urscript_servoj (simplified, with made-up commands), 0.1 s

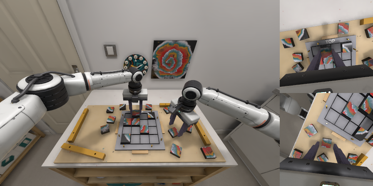R joints 65 43 -67 108 74 -100 127, 438 -194 905, 0 0 -100, 93 37 0, 62. L joints 91 6 -101 61 96 -81 -125, 548 25 911, 0 1 -100, 1 -100 -1, 45. Torso joints 387. Base. Head 0 38. Camera 156 0 1369, 79 0 -61, 0 -100 0
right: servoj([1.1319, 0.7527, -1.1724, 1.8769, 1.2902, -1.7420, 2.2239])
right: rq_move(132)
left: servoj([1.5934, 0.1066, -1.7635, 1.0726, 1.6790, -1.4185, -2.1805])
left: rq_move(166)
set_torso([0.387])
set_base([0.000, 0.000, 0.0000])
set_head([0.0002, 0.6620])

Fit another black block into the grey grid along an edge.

right: servoj([1.1041, 0.7486, -1.1867, 1.8630, 1.2599, -1.7125, 2.2214])
left: servoj([1.5678, 0.0985, -1.7696, 1.0559, 1.6632, -1.4006, -2.1856])
left: rq_move(181)
set_base([0.000, 0.000, 0.0003])
set_head([-0.0019, 0.6625])
